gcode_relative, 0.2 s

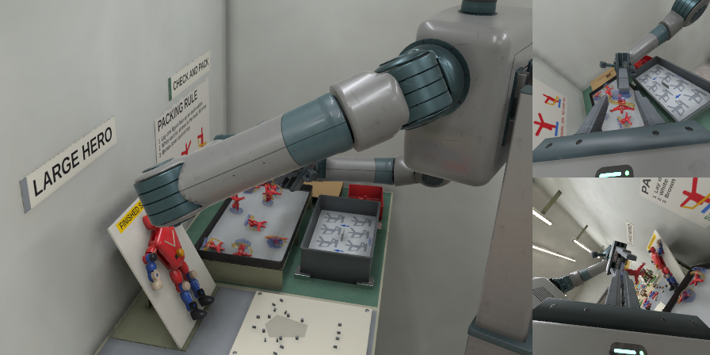R 521 -63 261, -6 94 33, 37 33 -87, 4. L 531 -40 261, 15 -84 -53, -96 0 -28, 61. Base. Camera -278 1175 907, 51 -75 -41, -82 -57 2

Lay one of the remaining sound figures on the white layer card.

T1 G91 G1 X0.0 Y0.0 Z0.0 A0.0 B0.0 C0.0 S0.0
T2 G91 G1 X0.0 Y0.0 Z0.0 A0.0 B0.0 C0.0 S45.0
